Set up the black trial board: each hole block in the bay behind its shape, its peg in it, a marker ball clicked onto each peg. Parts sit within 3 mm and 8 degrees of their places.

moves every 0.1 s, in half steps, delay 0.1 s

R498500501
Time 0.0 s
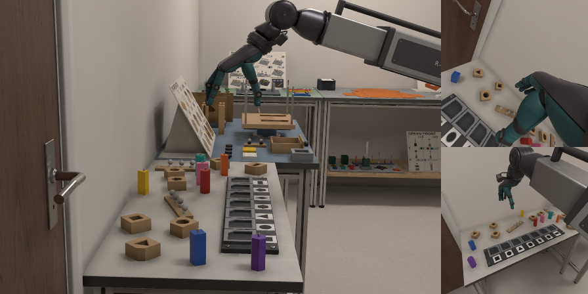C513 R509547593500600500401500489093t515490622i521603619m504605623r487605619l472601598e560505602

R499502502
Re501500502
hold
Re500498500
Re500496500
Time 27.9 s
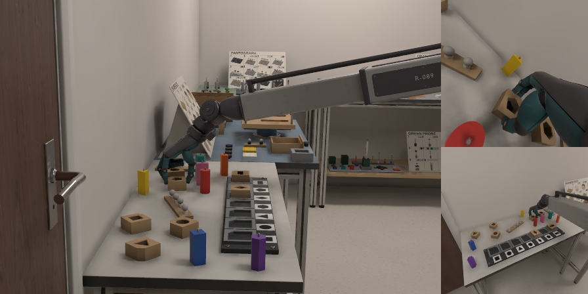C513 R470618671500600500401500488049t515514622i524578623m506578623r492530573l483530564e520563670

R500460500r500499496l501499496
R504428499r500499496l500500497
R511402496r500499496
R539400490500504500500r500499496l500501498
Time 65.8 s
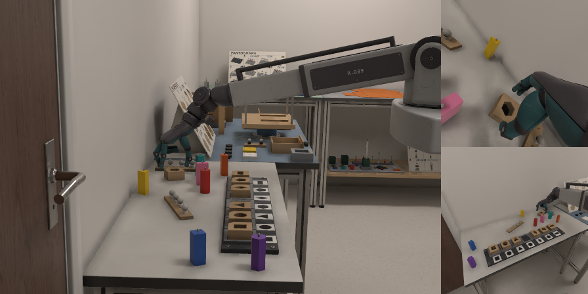C513 R466616698500600500405500468066t515507622i524588623m506588623r492531578l482532570e513560701

R500514500t500504500i500496500m500495500
R500506500i500495500m500495500
Rt500502500i500494500m500495500
R498502501t500502500i500495500m500495500
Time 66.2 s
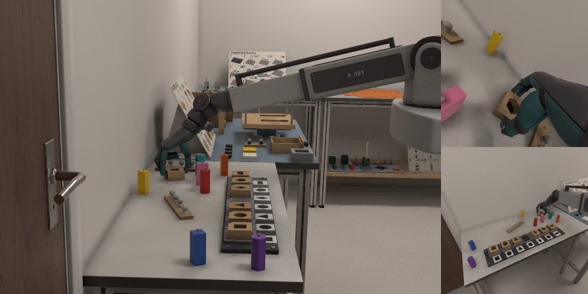C513 R466618698500600500405500468056t515511622i523582623m506581623r492531578l482532570e513562701

Rt500503500i500495500m500494500
Rt500504500i500495500m500494500
Rt500499500i500495500m500499500
Rt500505499i500499500m500498499
R500500500t500514498i500497500m500495498r500499497l501500497
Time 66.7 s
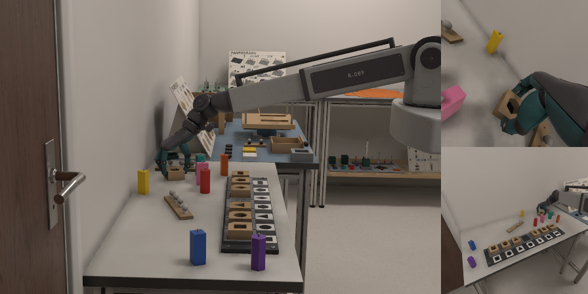C513 R466618698500600500405500468052t515511623i524577623m506578623r492531578l482532570e513562701

Rt501521496i499493499m500491497r500499496l502499496
Ri499491499m500489497r500499496
Rt501519496i499489499m500488497r500499496l502499496
R500496500r500499496l501499496
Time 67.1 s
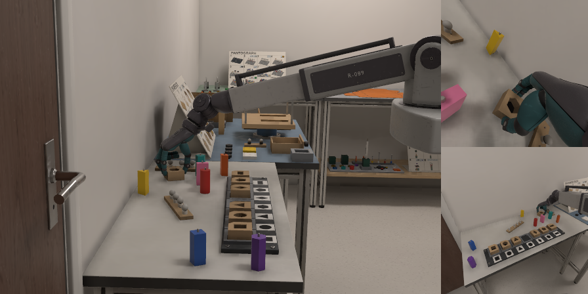C513 R466618698500600500405500468049t515514622i523578623m506578623r492530575l483531566e513562701

R500482500r500499496l501499496
R501460497r500499496l501499496
R508428485500494500500r500499496
R519402466500484500500r500499496l500500498
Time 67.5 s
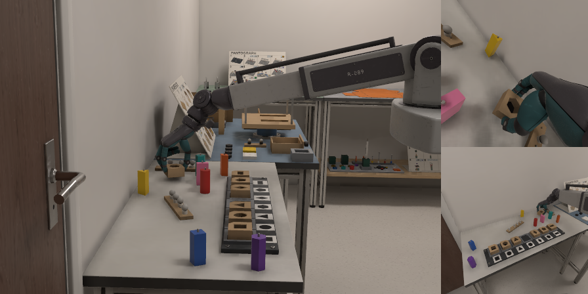C513 R467609697500600500406500466049t515514622i524578623m507578623r492528570l484529560e514554700

R540402439500472500500r500499496
R556420413499462498500
R564452398499454498500m499488498r500500497l500501499
R568480392499452498500
